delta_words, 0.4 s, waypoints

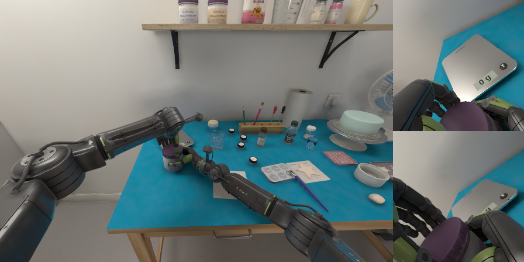R -104 457 530, -98 19 6, 6 -1 100, 78, tips 15 1 125, 21 93 126, 4 93 125, -12 93 121, -28 90 109. L -101 410 531, 4 100 4, 45 2 -89, 80, tips 17 0 125, 21 -94 126, 4 -96 125, -13 -90 121, -28 -92 108. Camera 505, 0 52 85, 100 0 0

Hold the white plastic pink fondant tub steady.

R right 0 tipaway 0 close 16t502548493i499474499m500486499r501492500l500500500 L left 2 up 1 near 1 cw 42 close 15t502452493i500527500m501515500r500505500l500500500
